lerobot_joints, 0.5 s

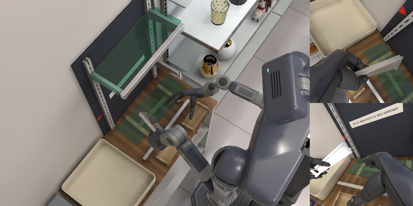R joints -33 -9 31 96 69 -51 -7, 430 -28 978, -2 87 -50, 100 5 6, 96, tips 15 -12 123, 21 106 124, 4 107 126, -13 107 122, -28 103 103. L joints -14 2 1 115 -6 -88 100, 450 122 1002, 38 -61 -70, -30 -79 53, 0, tips 17 -39 124, 27 -51 125, 5 -51 124, -12 -49 121, -27 -53 109. Torso joints 726. Base. Camera 29 594 2528, 30 -34 -89, -81 -58 -5
{"right_j1.pos": -33.2, "right_j2.pos": -9.2, "right_j3.pos": 30.6, "right_j4.pos": 95.8, "right_j5.pos": 69.0, "right_j6.pos": -50.7, "right_j7.pos": -6.5, "right_grip.pos": 100, "right_thumb_x.pos": 15.4, "right_thumb_y.pos": -12.4, "right_thumb_z.pos": 122.9, "right_index_x.pos": 21.3, "right_index_y.pos": 105.6, "right_index_z.pos": 124.2, "right_middle_x.pos": 3.8, "right_middle_y.pos": 106.6, "right_middle_z.pos": 125.6, "right_ring_x.pos": -12.8, "right_ring_y.pos": 106.9, "right_ring_z.pos": 121.6, "right_little_x.pos": -27.7, "right_little_y.pos": 103.0, "right_little_z.pos": 103.0, "left_j1.pos": -13.5, "left_j2.pos": 1.9, "left_j3.pos": 1.3, "left_j4.pos": 115.1, "left_j5.pos": -5.6, "left_j6.pos": -88.4, "left_j7.pos": 100.3, "left_grip.pos": 0, "left_thumb_x.pos": 17.0, "left_thumb_y.pos": -39.3, "left_thumb_z.pos": 124.0, "left_index_x.pos": 27.2, "left_index_y.pos": -51.3, "left_index_z.pos": 125.1, "left_middle_x.pos": 5.0, "left_middle_y.pos": -51.1, "left_middle_z.pos": 124.0, "left_ring_x.pos": -12.3, "left_ring_y.pos": -49.0, "left_ring_z.pos": 121.0, "left_little_x.pos": -26.9, "left_little_y.pos": -53.5, "left_little_z.pos": 108.9, "t1.pos": 725.7, "forward.pos": 0.0, "left.pos": 0.0, "turn_left.pos": 0.0}

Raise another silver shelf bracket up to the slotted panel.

{"right_j1.pos": -36.1, "right_j2.pos": -10.6, "right_j3.pos": 25.0, "right_j4.pos": 101.2, "right_j5.pos": 46.5, "right_j6.pos": -35.5, "right_j7.pos": -11.7, "right_grip.pos": 100, "right_thumb_x.pos": 15.5, "right_thumb_y.pos": -12.4, "right_thumb_z.pos": 122.9, "right_index_x.pos": 21.3, "right_index_y.pos": 105.5, "right_index_z.pos": 124.3, "right_middle_x.pos": 4.0, "right_middle_y.pos": 106.9, "right_middle_z.pos": 125.6, "right_ring_x.pos": -12.9, "right_ring_y.pos": 107.2, "right_ring_z.pos": 121.3, "right_little_x.pos": -27.9, "right_little_y.pos": 104.7, "right_little_z.pos": 102.6, "left_j1.pos": -18.0, "left_j2.pos": 18.3, "left_j3.pos": -5.2, "left_j4.pos": 92.7, "left_j5.pos": -36.7, "left_j6.pos": -94.5, "left_j7.pos": 105.1, "left_grip.pos": 0, "left_thumb_x.pos": 15.8, "left_thumb_y.pos": -65.2, "left_thumb_z.pos": 111.9, "left_index_x.pos": 19.8, "left_index_y.pos": -35.1, "left_index_z.pos": 117.0, "left_middle_x.pos": 4.5, "left_middle_y.pos": -45.4, "left_middle_z.pos": 120.9, "left_ring_x.pos": -12.0, "left_ring_y.pos": -47.1, "left_ring_z.pos": 120.1, "left_little_x.pos": -27.4, "left_little_y.pos": -54.2, "left_little_z.pos": 108.4, "t1.pos": 725.7, "forward.pos": -0.2, "left.pos": 0.0, "turn_left.pos": 0.0}
